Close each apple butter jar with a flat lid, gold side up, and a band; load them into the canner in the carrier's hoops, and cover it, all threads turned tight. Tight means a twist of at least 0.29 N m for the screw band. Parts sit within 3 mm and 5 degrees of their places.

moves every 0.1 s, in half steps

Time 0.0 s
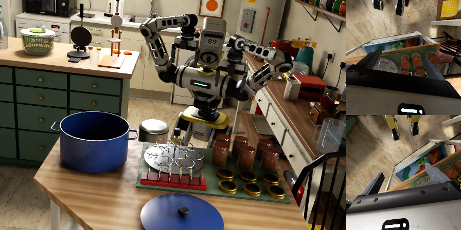C523 R526623706500600499592500461110e477592754 L579634664500600500592500461110e642602690

hold
R500496500 L500496500
R500486500e500486500 L500486500e500486500
R500474500e500472500 L500474500e500472500
R500462500e500462500 L500462500e500462500
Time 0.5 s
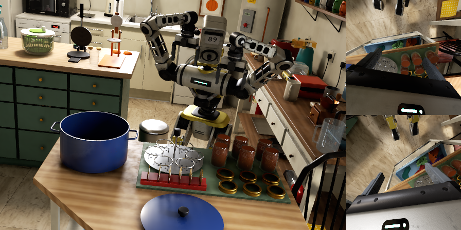C523 R526619706500600499592500461110e477589754 L579630664500600500592500461110e642599690

R500452500e502458500 L500452500e498458500
R500448500e504456500 L500448500e498454500
R500452500e502456500 L500452500e498456500
R500456500e500458500 L500456500e500458500
R500458500e500458500 L500458500e500458500
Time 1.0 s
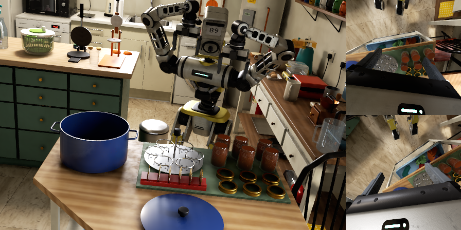C523 R525606706500600499592500461110e478577754 L579617664500600500592500460110e641587691

R500462500e498458500 L500462500e500458500
R500458500e500458500 L500458500e500458500
R500460500e500458500 L500460500e500458500
R502458500e500458500 L500458500e500458500
R500458500e500458500 L500458500e500458500
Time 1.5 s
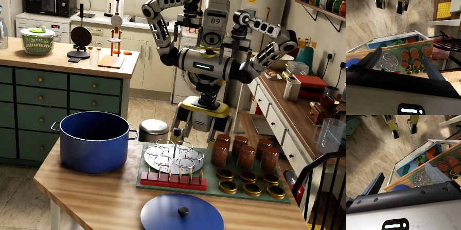C523 R526595706500600499592500461110e478566754 L579606664500600500592500461110e642576691

R500458500e500458500 L500458500e500458500
R500460500e498458500 L500460500e500458500
R500460500e498458500 L500460500e500458500
R500466500e496460500 L500466500e502460500
R500478500e496466500 L500478500e504468498
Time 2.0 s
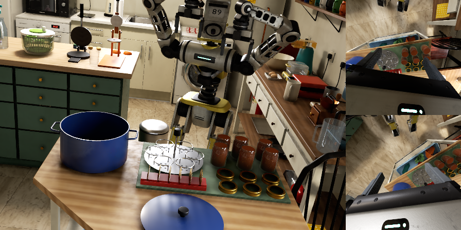C523 R526585706500600499592500461110e477555754 L579596664500600500592500461110e642565691

R500490500 L500490500
hold
hold
hold
hold
B500500502
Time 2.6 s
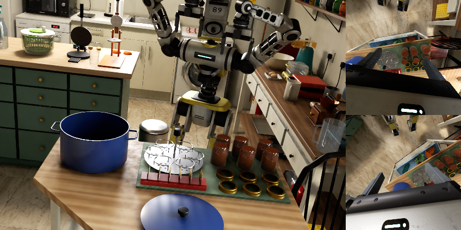C523 R526584706500600499592500461110e477553754 L579596664500600500592500461110e642563690

B500500505
B500500506
B502500504
B509500501
B522500500
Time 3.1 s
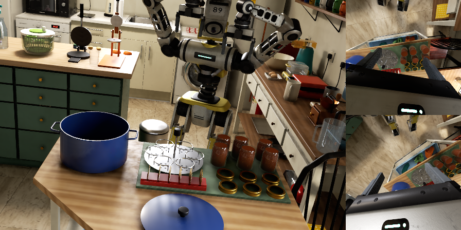C523 R526584704500600499593500462110e477553752 L579595663500600500592500462110e643563690

B537500499
B549500499
B557500500
B561500500
B562500500
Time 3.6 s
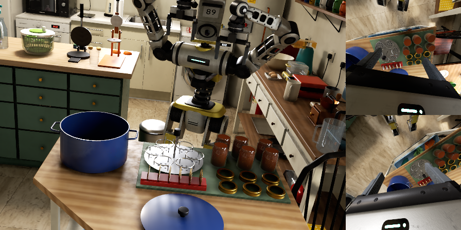C523 R515584678500600499592500462110e467553728 L568596636500600500592500462110e633563666

B559500500
B552500500
B542500500
B529500500
B515500500
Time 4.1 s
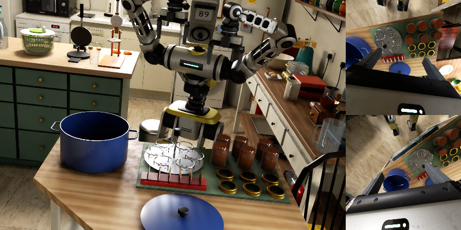C523 R506585656500600500592500462110e457553705 L559596614500600501592500462110e623563643

B503500504
B499500517
B499500534
L502500498 B500500549
R502502496 B500500560
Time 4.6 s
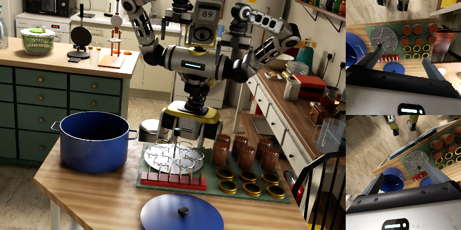C523 R512585652500600500596500472110e458553696 L570596617500600500596500472110e629563649

R502500500 L504500502 B501500568
B501500570
B500500566
B500500558
B500500546
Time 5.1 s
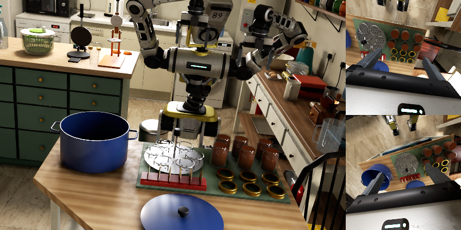C523 R528584647500600499600500496110e465553676 L593596627500600500600500495110e642563672

B500500531
L498500498 B500500514
R498500500 L496500498
hold
hold
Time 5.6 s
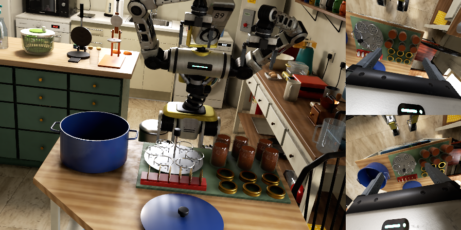C523 R531584646500600499600500500110e467553672 L596596628500600500600500499110e644563677

R500500500
hold
hold
R505504480500492496472e498512476 L499506478490502499473e503508490
R513508455501480490500e499528450 L495514450478502497500e505514478
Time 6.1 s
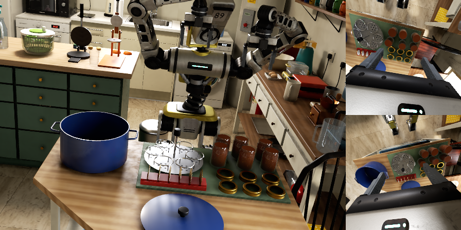C523 R531585644502600499600498504086e467554670 L596596625501600495600499498087e644564676

R519516417501468482500e502540434 L490522410462506498500e502514476
R523526388500458476500e506548430 L484522381448512497500e498514476
R522540372496452474500e507554427 L478514367437518494500e502522466
R518552369494452474500e510560429 L472502366433524492500e502522466
R510564367491454477500e508566433 L464490374434530494500e500516476
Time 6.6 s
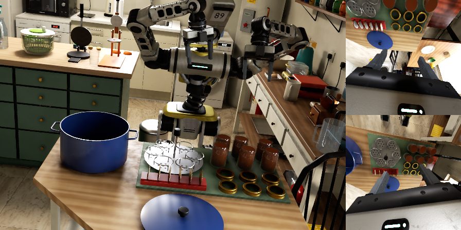C523 R536594613523597503588478542082e469567651 L590600594500585448599491486083e644568668

R500576372489458479500e506568441 L453478389434534494500
R490586380487460483500e505568448 L442468407435538492500
R485596387485462487500e507570453 L435462424439542490500
R477604395481464491500e504568462 L426460445441546488500
R470612404482464495500e504568468 L420460463443550488500
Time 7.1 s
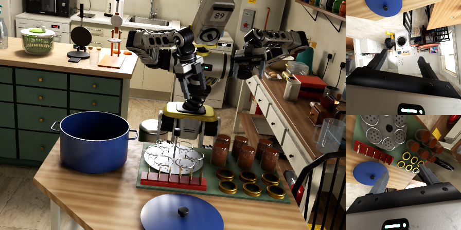C523 R533619583534594502564476573082e471585638 L574592573478547414586468461083e643571663

R461616414480464499500e502566470 L413462483447552487500
R455620423480464503500e502564476 L410464500449554487500
R450618433480462507500e503560482 L407472518451556485500
R446616441479458511500e505556484 L408480532453556483500
R445608449477454515500 L411488548455556481500
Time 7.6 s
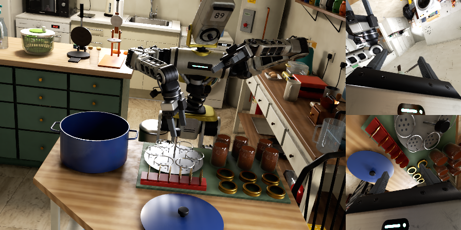C523 R520650565529596497534493594082e472602631 L550584576440515421556437446083e644577658

R443598457477454519500 L416498559457556479500
R448586465479456521500 L422510571459556479500
R454578473481462519500 L429520579460558476500
R471574482487472515500 L439532588462558474500
R483570489493486508500 L448542593464558472500
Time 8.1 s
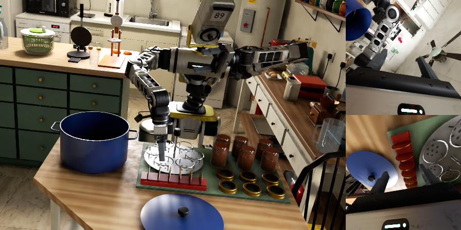C523 R509672557515598490501510599082e473613630 L531589597410509458511410457083e644581654

R496556494496494504500e506522500 L460556595466556470500
R498540498e502514500 L472566594466556468500
R500520500e502506500 L486576591466556466500e488490501
L499582586468554464500
L513590579470552462500
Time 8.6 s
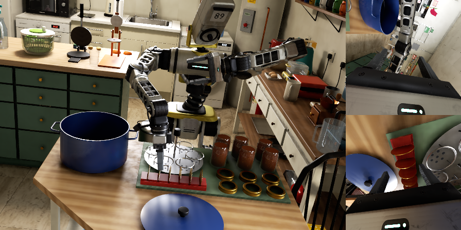C523 R508680557514598489500511599082e474617629 L526608621405531500469405492083e641578655

R502498502 L525594573467552458500
L540598560467550456500
L553598547469548454500
L566598534469544452500e469464510
L575596521469542450500e471468510
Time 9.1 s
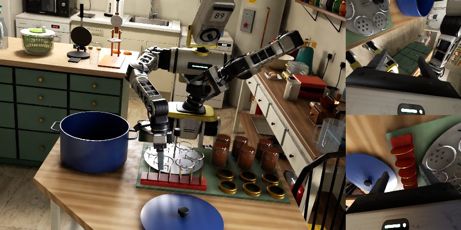C523 R508680557514598489500511599082e473617630 L540634634432570522440430538083e635570656

L586588505469540446500e480482503
L595580488468536444500e488494497
L601566474466530444500e492496497
L604556463466526444500e494500496
L596550458469522448500e493506490
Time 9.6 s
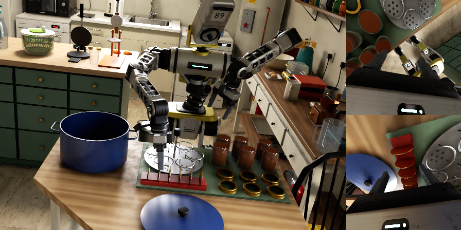C523 R508680557514598489500511599082e473617630 L566653628481598510433480572083e633568656

L578550461475516455500e495514482
L550556471484508471500e498528472
L525562484491502487500e506540466
L508554494496500494500e510544467
L500536498e508538475
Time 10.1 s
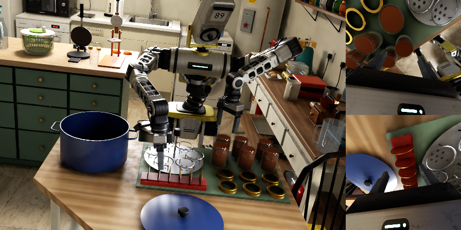C523 R508680557514598489500511599082e473617630 L576667623500600500436500577083e633576649

L498518500e505522488
hold
hold
L500500500
L500502500500500500497
L500510502
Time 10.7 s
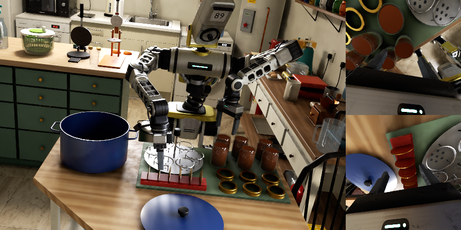C523 R508680557514598489500511599082e473617630 L576668623500600500436500577082e634579648

L498520502e505520490
L498536502e509538481
L498546500500500502500e509546477
L498552500e509548477
L498548500e507548480
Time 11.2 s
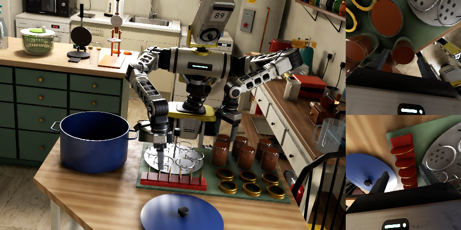C523 R508680557514598489500511599082e473617630 L575678624500600500436500577080e635588643

L500538500e505542486
L500526500e505530492
L500512500e502516496
hold
hold
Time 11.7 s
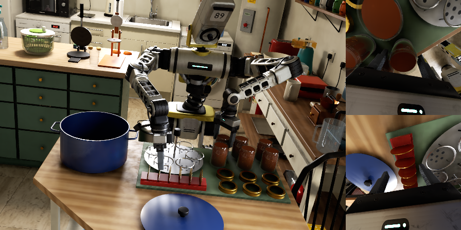C523 R508680557514598489500511599082e473617630 L575684623500600500436500577080e636595641

L500500500500500500479
hold
hold
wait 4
L500494500
L500486500
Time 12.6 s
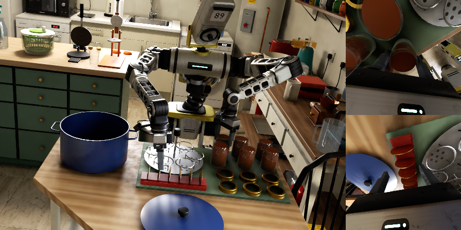C523 R508680557514598489500511599082e473617630 L575684623500600500436500577067e636595641

L494474500500498500500
L486468503500492500500
L472468504498486500500
L464474506500480500500
L464486506500480500500
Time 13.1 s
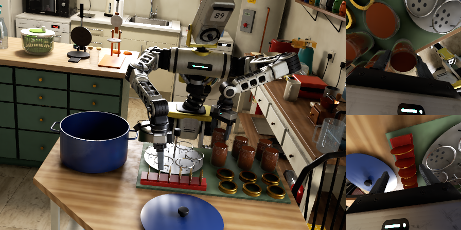C523 R508680557514598489500511599082e473617630 L569677625500600500427500569067e633591641

L472494504500484500500
L484498503
hold
hold
hold
L500502500
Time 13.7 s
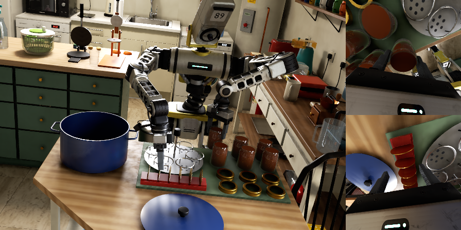C523 R508680557514598489500511599082e473617630 L566677625500600500424500565067e630590639

L500510498
L500518498
L500524500
L500524502
L500520502
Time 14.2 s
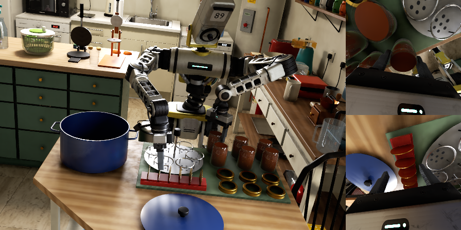C523 R508680557514598489500511599082e473617630 L566682625500600500424500565067e629593638

L500512500500498500500
L500506500
hold
L500500500
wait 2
L500502500500500500516
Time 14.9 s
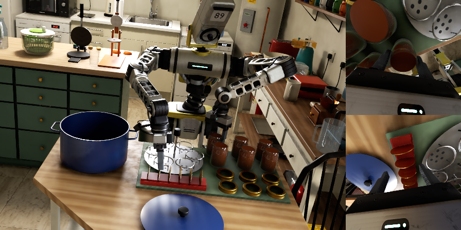C523 R508680557514598489500511599082e473617630 L566684625500600500424500564067e628594637

hold
hold
hold
L500490500
L500470500
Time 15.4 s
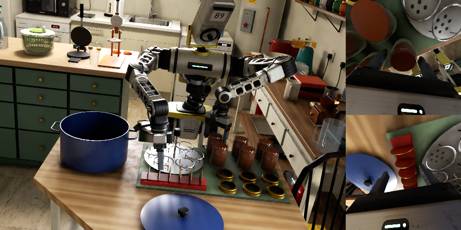C523 R508680557514598489500511599082e473617630 L566683625500600500424500564083e629594637

L500444496e507470516
L501422490500498500500e511458523
L504424470498490500500
L508446439496482500500
L512476409496474500500
